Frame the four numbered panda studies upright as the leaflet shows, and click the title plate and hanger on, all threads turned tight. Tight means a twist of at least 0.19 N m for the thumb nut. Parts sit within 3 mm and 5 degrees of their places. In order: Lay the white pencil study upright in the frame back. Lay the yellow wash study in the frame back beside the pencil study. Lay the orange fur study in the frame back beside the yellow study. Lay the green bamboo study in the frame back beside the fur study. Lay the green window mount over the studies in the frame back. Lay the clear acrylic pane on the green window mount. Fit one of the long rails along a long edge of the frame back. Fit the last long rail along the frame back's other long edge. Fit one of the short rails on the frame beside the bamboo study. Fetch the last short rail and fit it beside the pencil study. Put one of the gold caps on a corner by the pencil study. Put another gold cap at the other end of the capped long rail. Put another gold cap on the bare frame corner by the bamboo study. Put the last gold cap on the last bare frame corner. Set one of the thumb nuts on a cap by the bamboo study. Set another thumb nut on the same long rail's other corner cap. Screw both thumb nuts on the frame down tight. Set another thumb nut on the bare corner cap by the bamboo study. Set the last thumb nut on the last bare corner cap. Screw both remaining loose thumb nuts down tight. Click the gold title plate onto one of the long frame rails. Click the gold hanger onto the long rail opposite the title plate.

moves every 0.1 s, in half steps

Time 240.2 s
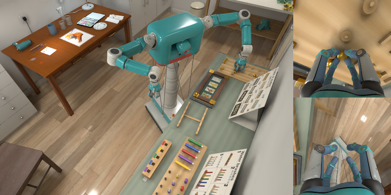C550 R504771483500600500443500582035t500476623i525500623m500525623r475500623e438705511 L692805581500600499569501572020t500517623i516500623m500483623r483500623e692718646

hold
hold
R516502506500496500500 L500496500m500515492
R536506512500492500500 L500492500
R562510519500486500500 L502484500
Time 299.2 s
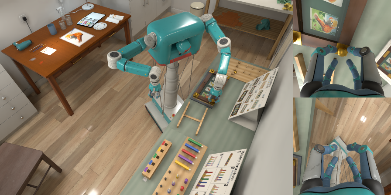C550 R504771483500600500442500582036t500475623i524500623m500525623r475500623e437711510 L613793487499600500589500546039t500526623i526500623m500474623r474500623e632722555

hold
hold
L512498516500496500500t500498499i498500499m500502499r502500499
L526498534500494500500t500494498i492500498m500508498r508500498
L545496556500492500500t500499500i499500500m500501500r501500500
L557494575500488500500t500496499i495500499m500505499r505500499
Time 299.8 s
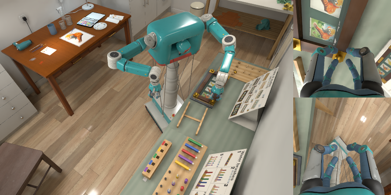C550 R504771483500600500442500582036t500475623i524500623m500525623r475500623e437711510 L619793494500600500587500549032t500523622i523500622m500478622r478500622e644719559

L563494585500486500500t500500501i500500501m500500501r500500501
L563496587502486500500t500498499i496500499m500504499r504500499e589464557
L563496587502486500500t500501501i501500501m500499501r499500501e577466561
L563494585502486502500e571468565
L563496585502486502500e567476571
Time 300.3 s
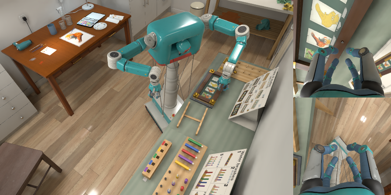C550 R504771483500600500442500582036t500475623i524500623m500525623r475500623e437711510 L637792516500600500579500561031t500523623i522500623m500478623r478500623e668709575

L563496585500486500500
L563496585500486500500
L563494585502488500500
L563494585502488500500
L563496583500486500500
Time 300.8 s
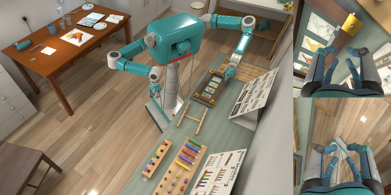C550 R504771483500600500442500582036t500475623i524500623m500525623r475500623e437711510 L653792537500600500572500569032t500523623i522500623m500478623r478500623e683704597

L563496583500486500500
L565496585502486500500
L565496585502486500500e519486588
L563494583500486500500e513484590
L559494577500488500500
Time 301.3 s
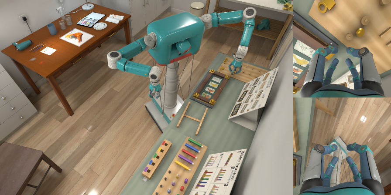C550 R504771483500600500442500582036t500475623i524500623m500525623r475500623e437711510 L673791561500600500561500579032t500523623i522500623m500478623r478500623e690700622

L555496573500488500500
L540498550500492500500
L522500528500496498500
L508502510
L502502504502498500500
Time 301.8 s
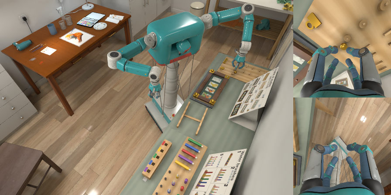C550 R504771483500600500442500582036t500475623i524500623m500525623r475500623e437711510 L683791573500600500556500583032t500523623i522500623m500478623r478500623e691700635

hold
L500498500500500500500
L500498500
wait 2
L502506500500502500500
L504518500
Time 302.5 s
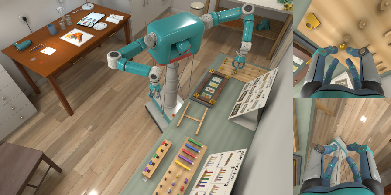C550 R504771483500600500442500582036t500475623i524500623m500525623r475500623e437711510 L683793573500600500556500583032t500523623i522500623m500478623r478500623e691700634

L506530500500504500500
L508540500498506500500
L506538500
L502530502
L500520502
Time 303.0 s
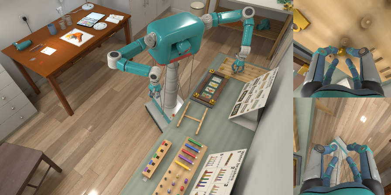C550 R504771483500600500442500582036t500475623i524500623m500525623r475500623e437711510 L685802573500600499558500581032t500523623i523500623m500478623r478500623e692705631

L500516502
L500510500
L500506500
hold
hold
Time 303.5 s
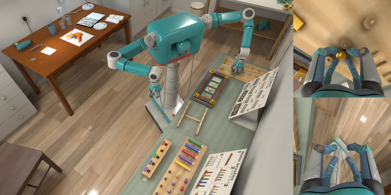C550 R504771483500600500442500582036t500475623i524500623m500525623r475500623e437711510 L685806573500600499558500581032t500523623i523500623m500478623r478500623e692706629

Lt500495500i496500500m500504500r504500500
Lm500505500r505500500
Lt500494500i495500500m500505500r505500500
Lt500494500i495500500m500505500r505500500
Lt500496500i499500500m500503500r505500500
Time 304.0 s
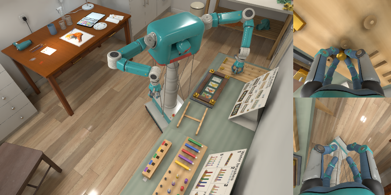C550 R504771483500600500442500582036t500475623i524500623m500525623r475500623e437711510 L685805573500600499558500581022t500517624i519500624m500482624r483500623e692706629

Lt500500499m500500499r505500500
Lt500495498i494500498m500506498r504500498
Lt500491496i487500495m500512495r509500495
Lt500489496i485500494m500514494r511500494
Lt500490495
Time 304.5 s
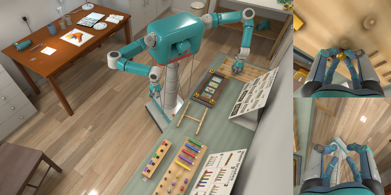C550 R504771483500600500442500582036t500475623i524500623m500525623r475500623e437711510 L685806573500600499558500581019t500515624i518500623m500483623r485500623e692706629

Li487500494r511500494
hold
Lm500514493r512500494
R502498502 Lt500490495i486500493
R518500502500498500500 L500496502
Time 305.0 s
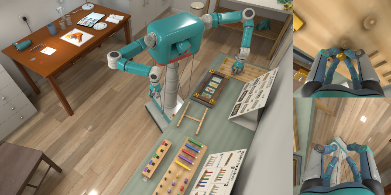C550 R505771483500600500442500581036t500475623i524500623m500525623r475500623e438711510 L685806573500600499558500581019t500515623i517500623m500483623r485500623e692706629

R538504502500496500500 L500492502m500515493
R564508505500494500500 L500486500i485500493r513500494
R588512505500492500500e571536447 L498480500r513500493
R600514507500490500500 L498468502t500489494i485500492e496478506
R602512507500490500500 L500454500500502500500i484500492m501516492r514500493e496474512
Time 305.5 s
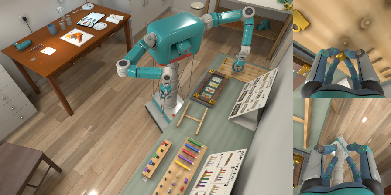C550 R527775484499600500436499577036t500475623i524500623m500525623r475500623e453720499 L685800573500600499558500581019t500515623i517500623m500483623r485500623e691704631

R602512507500492498500 L494448494500504500500
R602514507498492498500 L482454488500508500500
R602514507498490500500 L462466470500516500500t500488494i483500491m501517491r514500492
R602514507500490500500 L442482451502526500500m501517491r515500492
R602512507500490498500 L431492439500532500500m501517491
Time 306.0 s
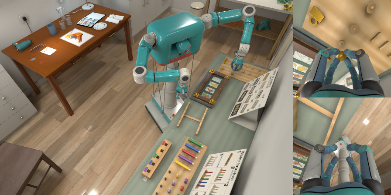C550 R555779485500600500430499571036t500475623i524500623m500525623r475500623e480728490 L675792564500600500570500571018t500515623i517500623m500483623r485500622e691700627

R602512507500490498500 L425496435500536500500e491504418
R600512509500490500500 L429500439500534500500e485506414
R602514507498490500500 L435502445500530500500e483504424
R602512507498490498500 L454504462498520502500e487508448
R602512509500490498500 L476506480498510502500
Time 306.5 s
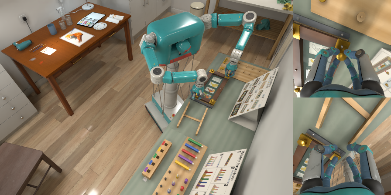C550 R581783487500600500424499565036t500475623i524500623m500525623r475500623e508731492 L659792551500600500586500551018t500515623i517500623m500483623r485500622e687702607

R600512509498490500500 L490504496500504500500
R602512509498490500500
R602512507500492498500
R596512505500492498500
R574508505498492498500
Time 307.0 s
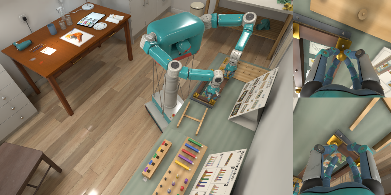C550 R608787489500600501418499558036t500475623i524500623m500525623r475500623e538730505 L658793550500600500587500550018t500515623i517500623m500483623r485500622e687702606

R548504504
R522500502
R506498500
hold
R500496502500500500500
hold
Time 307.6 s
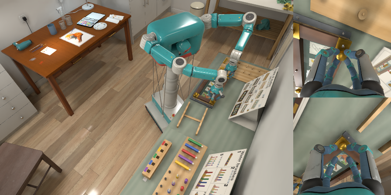C550 R615788489500600500417500556036t500475623i524500623m500525623r475500623e546729512 L658793550500600500587500550018t500515623i517500623m500483623r485500622e687702606

hold
R498498500
hold
hold
hold
hold
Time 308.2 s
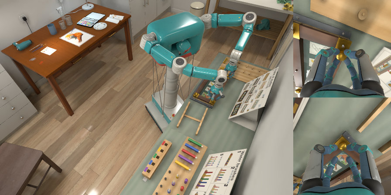C550 R615788489500600500417500556036t500475623i524500623m500525623r475500623e547729512 L658793550500600500587500550018t500515623i517500623m500483623r485500622e687702606

L502498506500492500500
L506500512500484500500
L508502516500480500500m501517491
L508504518500478498500m501517491
L504504512500484498500m501517491
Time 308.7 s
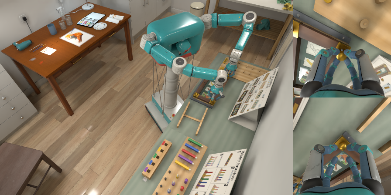C550 R615788489500600500417500556036t500475623i524500623m500525623r475500623e546729512 L660794553500600500579500561018t500515623i517500623m500483623r485500622e688703608

L502502506500492500500m501517491
L500502502m501517491
L500502502m501517491
L498502502m501517491
L498502502m501517491
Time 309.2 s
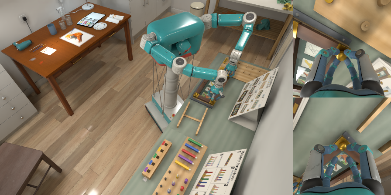C550 R615788489500600500417500556036t500475623i524500623m500525623r475500623e546729512 L660796553500600500577500564018t500515623i517500623m500483623r485500622e688704608

L498504500m502517491
L500506500m502517491
L500504502m502517491
Lm502517492
L500502502m502517492
Lm502517492
Lm502517492
Lm502517492
R500498502500498500500 Li483500491m502517492
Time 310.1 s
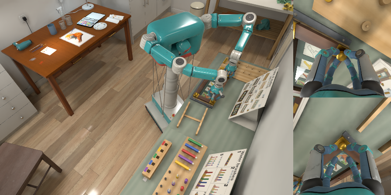C550 R615788489500600500417500556036t500475623i524500623m500525623r475500623e547729512 L660797553500600500577500564018t500515623i517500623m500483623r485500622e688704608

R500506502500496500500 Lm502517492
R500514500500492500500 Lm502517492
R500522498498488500500 Lm502517492
R500528498498488500500 Lm502517492
R500526500 Lm502517492
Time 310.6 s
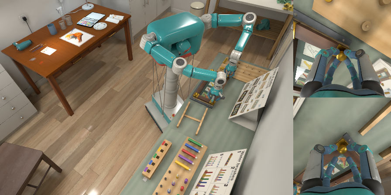C550 R615793488500600499413500549036t500475623i524500623m500525623r475500623e547732514 L660797553500600500577500564018t500515623i517500623m500484623r485500622e688704608

R500518502 Lm502517492
R500510502 Lt500489495m502517492
R500506500500498500500 Lm502517491
Lm502517491
Lm502517491
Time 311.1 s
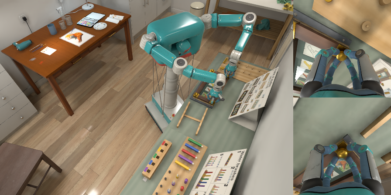C550 R615797488500600499412500548036t500475623i524500623m500525623r475500623e548734515 L660797553500600500577500564018t500515623i517500623m500484623r485500622e688704608

Lm502517492
Rt500504500i496500500m500495500r505500500 Lm502517491
Lm502517491
Rt500504500i495500500m500495500r505500500 Lm502517491
Rt500504500i495500500m500495500r505500500 Lm502517492r514500493
Rt500504500i495500500m500495500r505500500 Lm502517492
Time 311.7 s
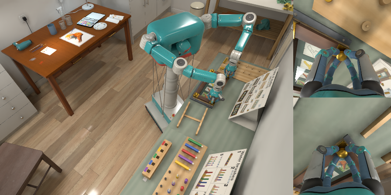C550 R615797488500600499412500548024t500481623i519500623m500519623r482500623e548734515 L660797553500600500577500564018t500515623i517500623m500484623r485500622e688704608

Rt500504500i495500500m500495500r505500500 Lm502517491
Rt500504500i500500499m500495500r505500500 Lm502517491
Rt500501500i498500499m500498499r501500499 Lm502517491
Rt500504498i491500496m500492496r507500496 Lm502517491
Rt500508496i486500494m500487493r512500494 Lm502517491
Lm502517492
Lm502516492
R500496502 Lm502516492
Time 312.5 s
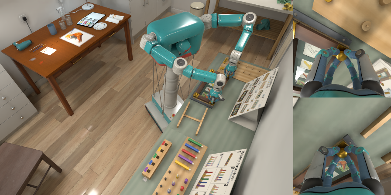C550 R615797488500600499412500548019t500484623i517500623m500516623r485500623e548734515 L660797553500600500577500564018t500515623i517500623m500484623r485500622e688704608

Lm502517491
Lm502517491
Lt500488494m502517491
Lm502516492
Lm502516492
Lm502517491
Lm502517491
Lm502517491
Lm502516491
R500494502500508500500 L500500502500508500500m502516491
R500496502500550498500 L500500502500550500500m502516492
R500496502500594498500 L498500502500594500500m502517492
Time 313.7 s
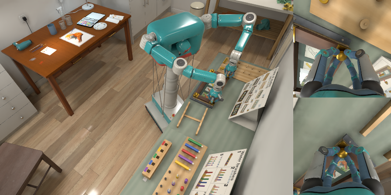C550 R615797488500600499421501562018t500484623i517500623m500516623r485500623e548734515 L660797553500600500586500551018t500515623i517500623m500484623r485500622e688704608

R500496502500614500500 L498500502500612500500m502517492e498498496
R500496502498618500500 L498500502500616500500m502517492
R500496502498618500500e500496502 L498500502500618500500m502517491
R500496504500618498500 L500498504500620502500m502517491
R500496504500618498500 L500498504500620502500m502517491
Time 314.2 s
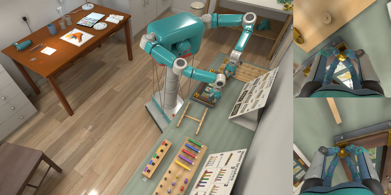C550 R615797488501600499519501598018t500484623i517500623m500516623r485500623e548734515 L660797553500600500585500448018t500515623i517500623m500483623r485500623e688704608

R500496504500618500500 L500500504500618500500m502517491r515500492e498498496
R500496504500618500500t500509495i486500493m501487493r513500493 L500500504498616500500m502517491
R500496504500618500500t500510495i485500493m501485493r515500492 L500498504498616500500m502517491
R500496504500618500500t500511494i484500492m501485492r516500491 L502498502500616500500m502517491
R500496504498618498500m501485492 L502500502500616500500m502517491e498496496
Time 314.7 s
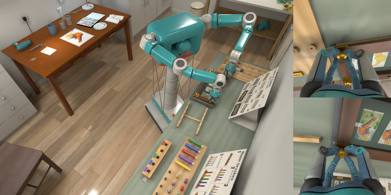C550 R615797488500600499597500526018t500484623i516500623m500515623r485500623e549735516 L660797553500600500491500400018t500515623i517500623m500483623r485500623e688704608

R500496504498618498500m501485492 L502500502500618500500m502517491
R500496504500616498500m501485492e500498498 L502498502500618498500m502517491
R502496504500618500500 L502500502500616500500m502517491
R502496504500618500500 L502500500500618500500m502517491
R500496504500618498500 L502498500498616500500m502517492
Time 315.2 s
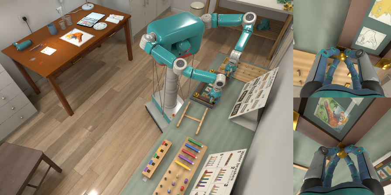C550 R615797488500600499566499425018t500484622i516500623m500515623r485500623e549735516 L660797553501600500407501464018t500515623i517500623m500484623r485500623e688704607

R500496504498618498500 L502498500498618500500m502517492e498498498
R502496504498618500500 L500500500500618500500m502517492
R502496504500618498500 L500500500500616500500m502517492
R502496504500618498500e500498500 L500500498500618500500m502517491
R502496502500618498500 L500500498500618500500m502517492
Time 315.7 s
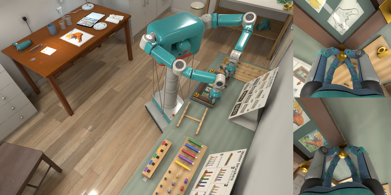C550 R615797488500600499461499408018t500484622i516500623m500516623r485500623e548737516 L660797554501600500426501567018t500515623i517500623m500484623r485500623e688704608

R502496502498618498500 L500500498500616500500i484500492m502517492e498500494
R502496502498618498500 L498500500500616502500m502516492
R502496502500618498500 L498500498500618502500m502516491
R500496502500610500500 L498500500498608500500m502517491e498498496
R500496502500568500500 L498498500498568500500m502516492
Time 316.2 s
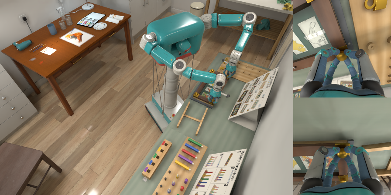C550 R615797488500600499401500484018t500484622i516500623m500516623r485500623e548737517 L660798554500600500516500599018t500515623i517500623m500484623r485500623e688703607

R500496502500524500500 L498498500500524500500m502516492
Rt500508496i487500494m501486493r513500493 Lm502516492
Rt500506497i490500496m501489495r511500495 Lm502516492
Rt500505498i491500497m500491496r509500496 L498500500t500491496i487500494m502513494r512500494
Rt500502499i497500499m500497499r503500499 Lt500497498i496500498m501504498r504500498
Rt500499500i500500499m500501500r499500500 Lt500501500i501500500m500499500r499500500
Rt500498500i502500500m500502500r498500500 Lt500502500i502500500m500498500r498500500
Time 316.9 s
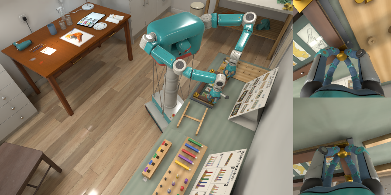C550 R615797489500600500400500504021t500483623i518500623m500518623r484500623e549737517 L660798553501600500535500594021t500517623i518500623m500482623r484500623e687703607

Rt500497500i503500500m500503500r497500500 Lt500503500i503500500m500497500r497500500
Lt500503500i504500500m500496500r496500500
Li502500500m500497500r497500500
Rt500499500m500502500r497500500 Lt500502500
R498498500498492500500t500499500i501500500 L498496502500492500500
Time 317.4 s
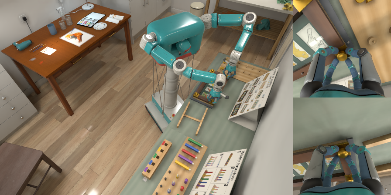C550 R615797489500600500400500504026t500480623i521500623m500520623r481500623e549737517 L660798553501600500535500594028t500521624i521500623m500479623r480500623e687703607

R498496500500450500500t500499500 L498496502500452500500r499500500
R500496502500408500500t500499500r498500500 L498494502500408500500
R500496502500388500500r499500500 L500494502500386500500r499500500e500496502
R498496502500384500500 L500494502500384500500
R498494502502384502500 L498494500500384500500
